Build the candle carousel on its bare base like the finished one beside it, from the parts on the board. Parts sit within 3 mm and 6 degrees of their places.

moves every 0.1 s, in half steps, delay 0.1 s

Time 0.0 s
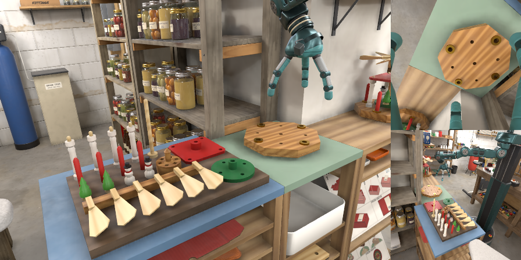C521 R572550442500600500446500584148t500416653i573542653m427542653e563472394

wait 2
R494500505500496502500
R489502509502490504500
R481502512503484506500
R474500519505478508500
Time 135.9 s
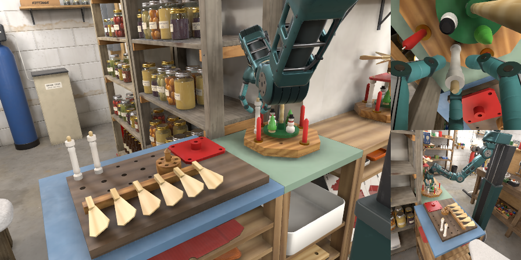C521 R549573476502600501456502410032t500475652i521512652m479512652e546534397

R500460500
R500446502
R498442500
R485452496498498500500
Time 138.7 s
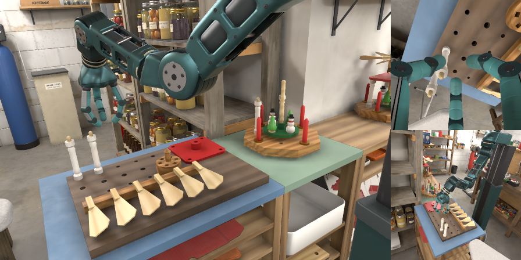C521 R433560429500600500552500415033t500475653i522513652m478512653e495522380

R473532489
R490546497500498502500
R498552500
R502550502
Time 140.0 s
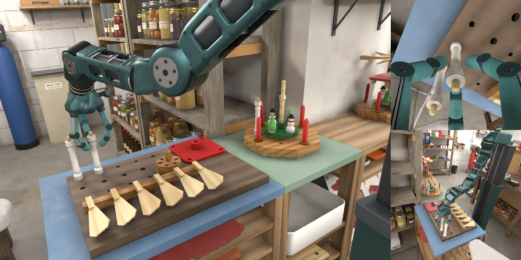C521 R425575426500600500558500418028t500478653i520511652m481511653e493521379

Rt500505500i496498500m505497500
Rt500505500i496498500m505497500
Rt500505500i496498500m505497500
Rt500505500i496498500m505497500
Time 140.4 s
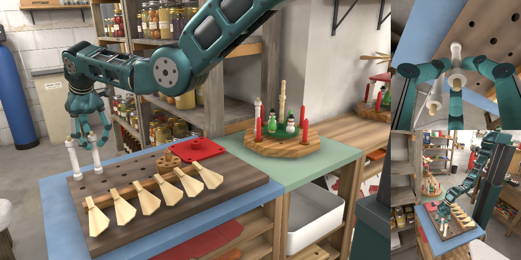C521 R425575426500600500558500418017t500484653i516509652m486508653e493521379

Rt500504498i495497498m505497497
Rt500511493i485492491m515491490
Rt500518488i476486483m524486482
Rt500520488i475485482m526485481
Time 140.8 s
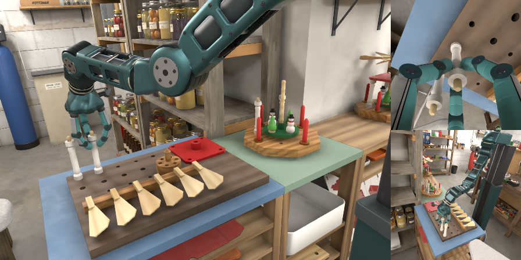C521 R425575426500600500558500418013t500486652i514508652m488507652e493521379

R500496500m525486482
R500480500
R504464500
R521462504500506500500
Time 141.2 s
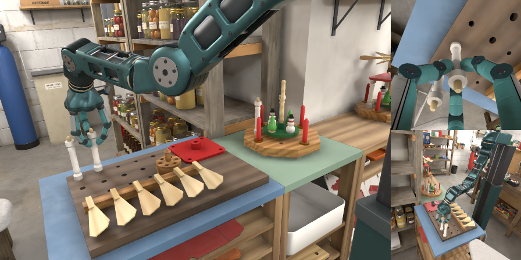C521 R425572426500600500558500418012t500487651i514508651m488507652e493521379

R545470509500512500500
R574476516498518500500
R597480519498524500500
R609482522500528498500
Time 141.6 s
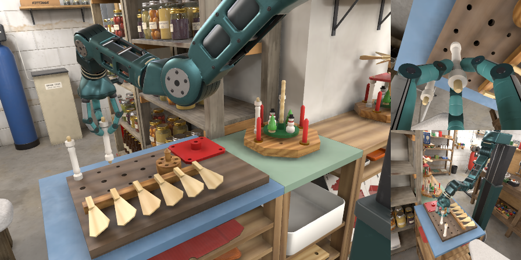C521 R437566428499600500549500413012t500487651i514508651m488507652e498525378

R611484522500530498500
R611484522498530498500
R609484522498528498500
R611484524500528498500
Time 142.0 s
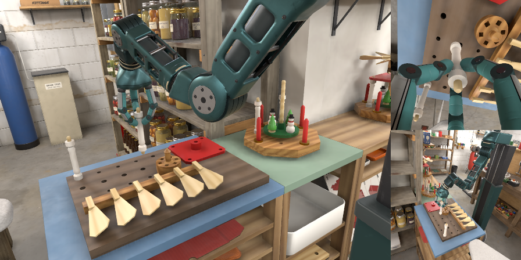C521 R461562433499600500529500404012t500487651i514508651m488507652e510534378

R611484524500530498500
R611484522500530498500
R611486522498530498500
R611486522498528498500
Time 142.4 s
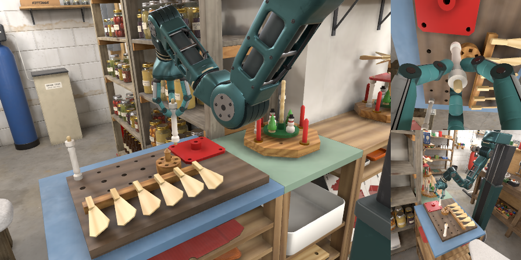C521 R485558438499600500508500400012t500487651i514508651m488507652e520539379

R609486520500528498500
R611484520500530498500
R611484520500530498500
R611484522500530498500
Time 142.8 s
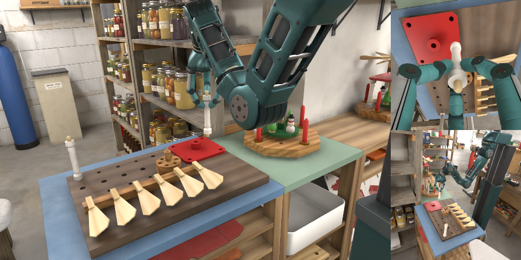C521 R509555442499600499486499401012t500487651i514508651m488507652e529541381

R609486522500530498500
R609486522500530498500
R609486522500530500500
R609486522500530500500
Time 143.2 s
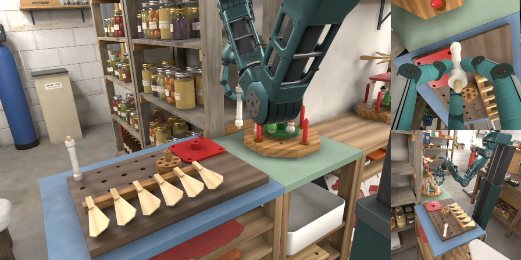C521 R532552447499600499464499407012t500487651i514508651m488507652e538541385

R611486522500530498500
R611486522500530498500
R609486520502530498500
R609488520502530498500
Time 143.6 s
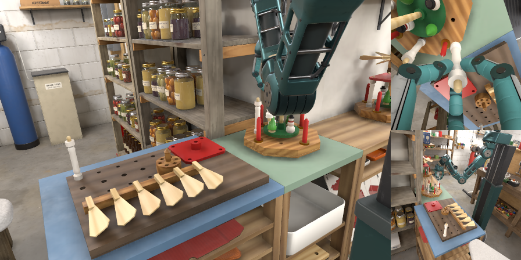C521 R556549452499600499444498417012t500487651i514508651m488507652e547538391

R607494524502530500500
R600510529500532500500
R589530536500534498500t500518490m525487482
R567552543500534496500
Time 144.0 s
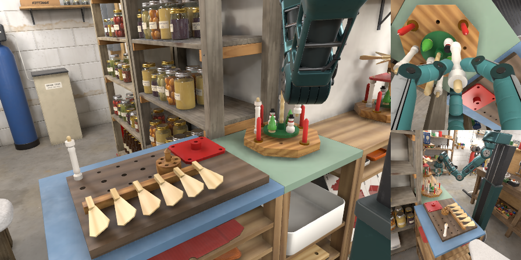C521 R579550457498600499426498433012t500487651i514508651m488507652e557535396

R543568543502532496500
R522564534502522498500
R508548519502512498500
R501526508
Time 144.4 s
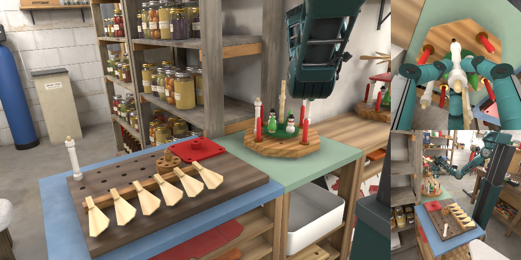C521 R588563465500600499414499449012t500487651i514508651m488507652e560533398

hold
hold
hold
hold
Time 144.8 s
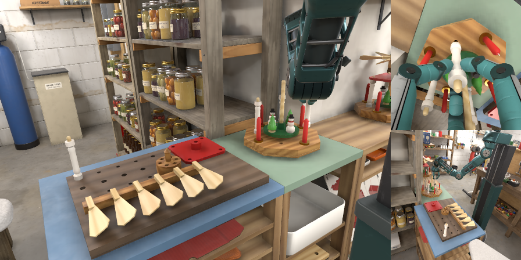C521 R588565466500600500414500450012t500487651i514508651m488507652e560533398

hold
R500512500498500500500
R500524502496500502500i475486482m525487482
R500528502m525487482
R500524502498500500500m525487482
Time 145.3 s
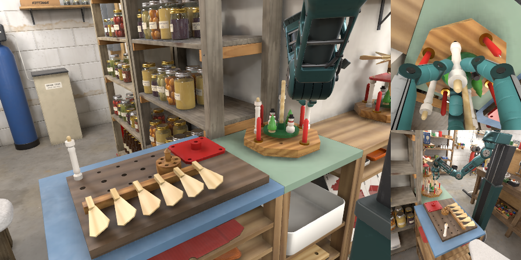C521 R588567466500600498414499450011t500487651i514508651m488507652e560533398

R500522500m525487482
R498518502m525487483
Rm525487482
R500502500m525487482
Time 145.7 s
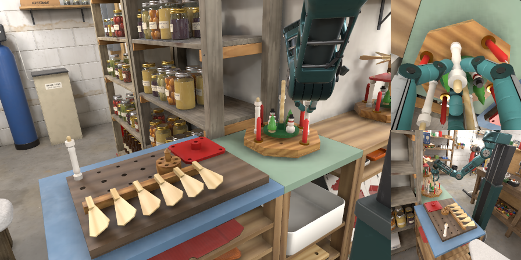C521 R588572466500600497414498450011t500487651i514508651m488507652e560533397

Rm525487482
Rm525487482
Rt500514493i481489488m519490488
Rt500505498i493496497m507496497
Rt500499500i501500500m499500500
Rt500499500
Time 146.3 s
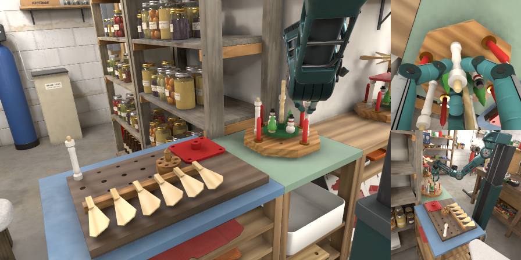C521 R588572466500600497414498450015t500485652i515509652m487508652e560533397

Rt500498499i501501499m499501499
Rt500498499i501501499m499501499
Rt500494500i505503500m494503500
Rt500492501i508504501m492505501
Rt500493501i506503501m493504501
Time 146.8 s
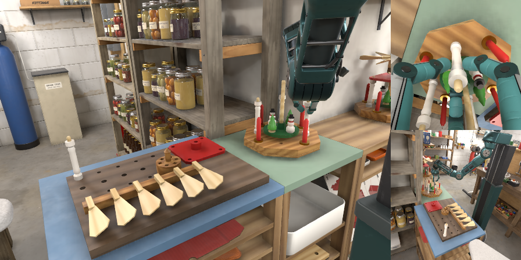C521 R588572466500600497414498450022t500481651i518510651m484509652e560533397

Rt500495501i502501501
R500496500
R500480500
R500460500
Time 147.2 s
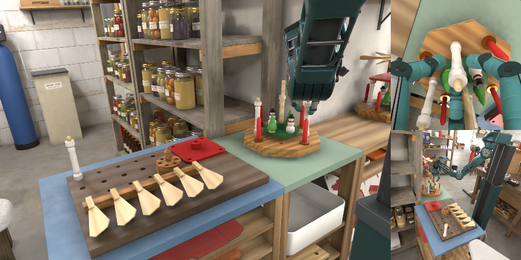C521 R588572466500600497414498450033t500475652i522513653m478512653e560533397

R500446500
R498442496
R492446483500492500500i501500500
R482454470500484502500
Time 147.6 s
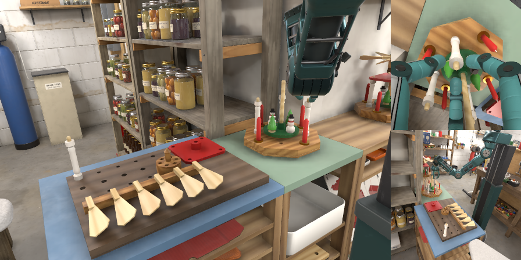C521 R587560466500600498414499449033t500475653i521512653m478512653e560531400

R463466454500474502500
R444474446500468502500
R420486451500466502500
R401494461500466502500
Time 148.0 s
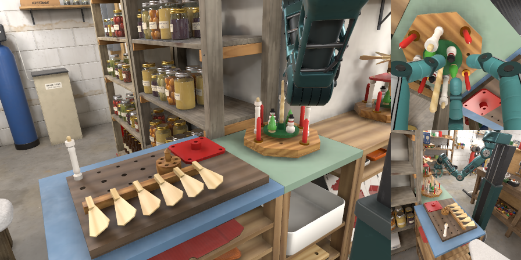C521 R578553456499600499426499433034t500475653i522513653m478512653e558535395

R392502472500468500500
R389506478500470500500
R389506480498472500500
R389506480498472502500
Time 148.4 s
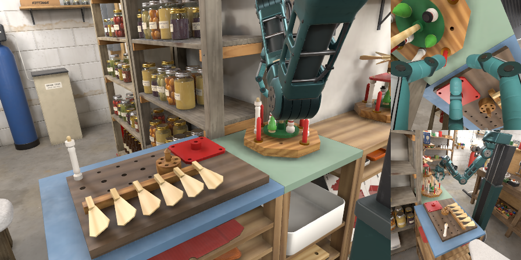C521 R555554450500600499444499417034t500475653i522513653m478512653e549540388

R391504478500470502500
R391504476500470502500
R391504476500470500500
R393504476500470500500
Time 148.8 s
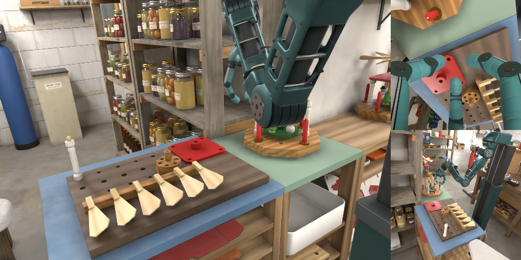C521 R531555445500600499463499407034t500475653i522513653m478513653e539542383

R393504476500470502500
R391504476500470502500
R391504476500470502500
R391504476500470502500
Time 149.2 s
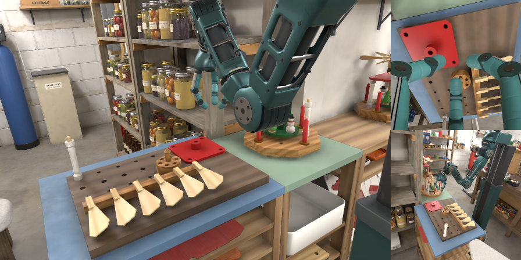C521 R507555439501600499485499401034t500475653i522513653m478513653e531542380

R391504478500470502500
R391504478500470500500
R391504478500470500500
R391504476500470502500
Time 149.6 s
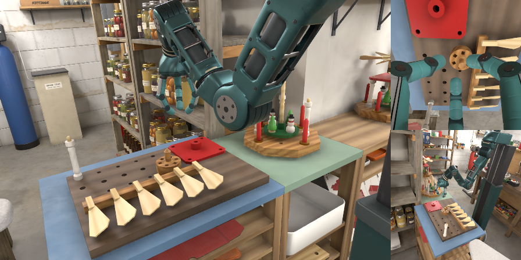C521 R484556434501600499508499400034t500475653i522513653m478513653e521539378

R391504476500470502500
R391504476500470502500
R393504476500470502500
R393506476500470502500
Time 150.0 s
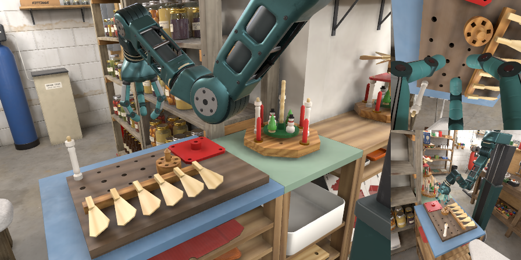C521 R460557429501600500530499405034t500475653i522513653m478513653e510535378

R391506478500470502500
R391504478500470502500
R391504476500472502500
R393504478500472502500
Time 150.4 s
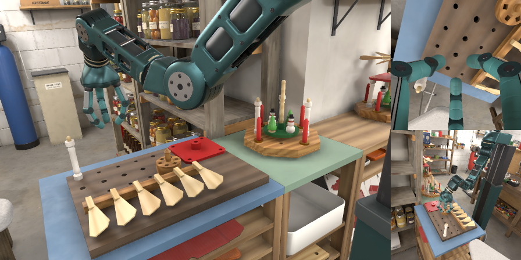C521 R436559424501600500551499414034t500475653i522513653m478513653e499527377

R399506479500472502500
R411510482502476504500
R438520487500484504500
R467532494500490502500
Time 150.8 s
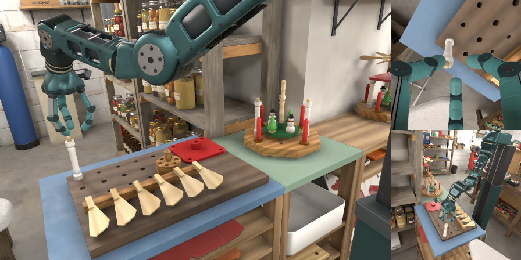C521 R416561419501600500566500425034t500475653i522513653m478513653e487515377

R488544501
R498552502
R502550502
R502542502
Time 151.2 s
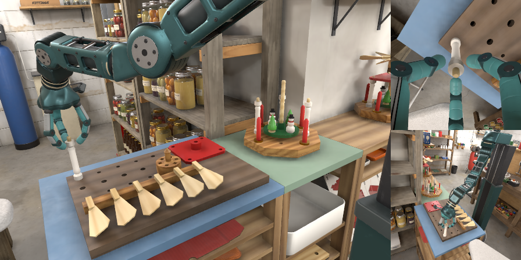C521 R413570418501600500568500427034t500475653i522513653m478513653e484512377

R500524502
hold
hold
hold
Rt500503500i497498500m503498500
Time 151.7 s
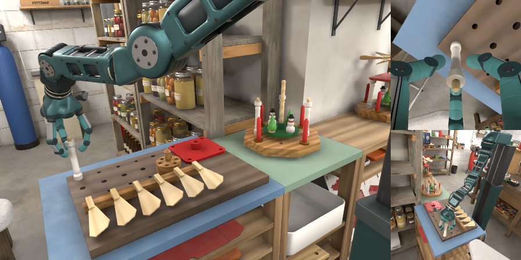C521 R413575418500600500568500427034t500475653i522513653m478513653e484512377

Rt500505500i495497500m505497500
Rt500505500
Rt500505500i495497500m505497500
Rt500505500i495497500m505497500
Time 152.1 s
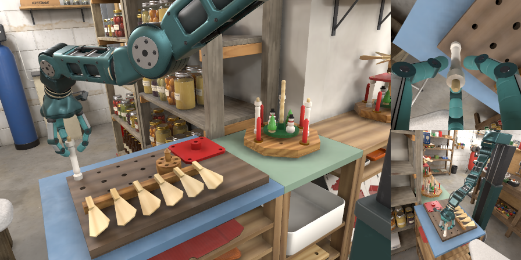C521 R413575418500600500568500427024t500480653i518510653m483510653e485512377

Rt500505500i495497500m505497500
Rt500505500i495497500m505497500
Rt500501500i497498500m501499500
Rt500508496i489494494m511494494
Rt500516491i480488486m520488486
